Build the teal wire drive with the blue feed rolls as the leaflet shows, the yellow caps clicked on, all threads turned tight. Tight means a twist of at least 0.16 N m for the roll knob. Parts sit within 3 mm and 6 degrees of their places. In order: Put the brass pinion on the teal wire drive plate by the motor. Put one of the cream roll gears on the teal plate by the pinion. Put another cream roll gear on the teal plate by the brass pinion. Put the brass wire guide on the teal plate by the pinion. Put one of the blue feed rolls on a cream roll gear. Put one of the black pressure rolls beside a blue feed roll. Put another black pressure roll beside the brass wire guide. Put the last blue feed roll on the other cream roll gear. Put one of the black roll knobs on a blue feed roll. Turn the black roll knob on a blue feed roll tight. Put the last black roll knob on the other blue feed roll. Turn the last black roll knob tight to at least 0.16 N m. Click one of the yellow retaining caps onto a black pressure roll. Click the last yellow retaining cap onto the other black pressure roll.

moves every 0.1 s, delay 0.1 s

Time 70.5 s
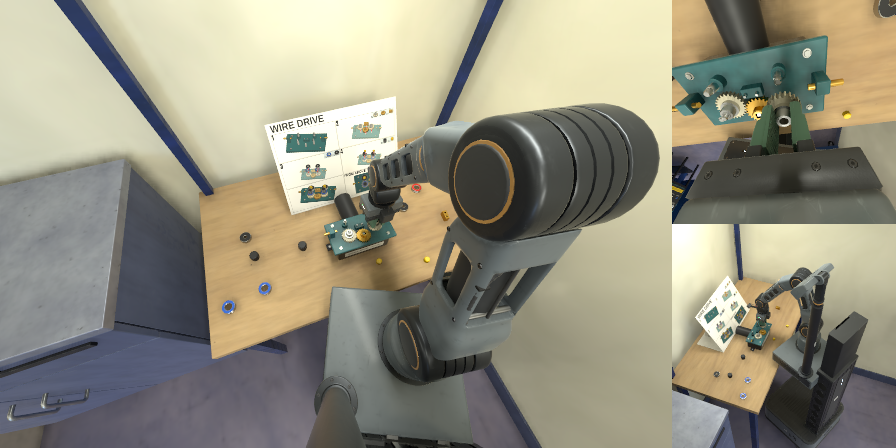C560 R528651343500600499594500535018e539538287 E505560

R500505500
R500505500
R500505500
R500505500
R500506500
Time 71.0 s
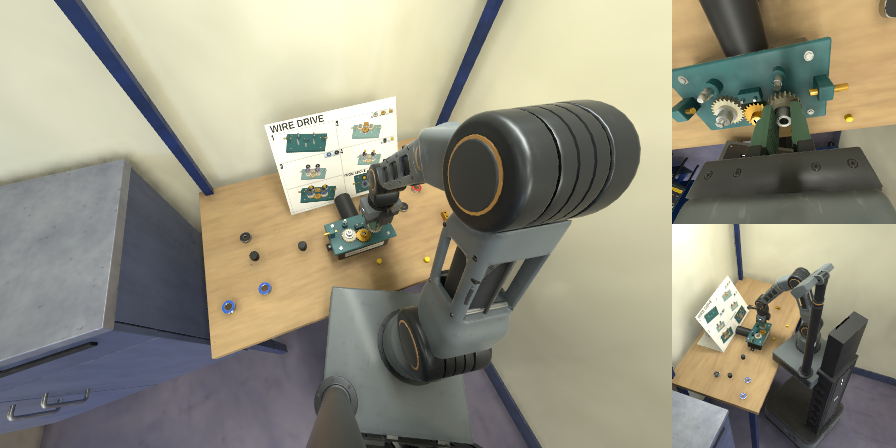C559 R528654343500600499594500535018e539539290 E505560

R500506500
R500505500
R500505500
R500504500
hold
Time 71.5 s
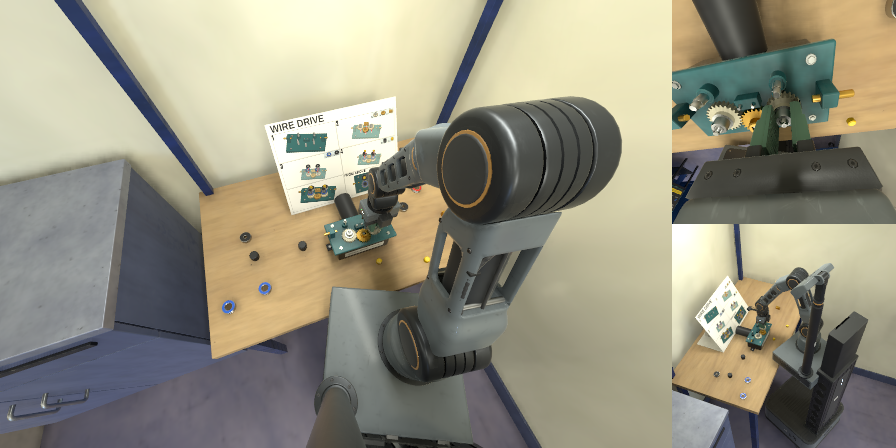C559 R528657343500600499594500535018e538540292 E505560

hold
R500501500500500500511
hold
hold
hold
hold
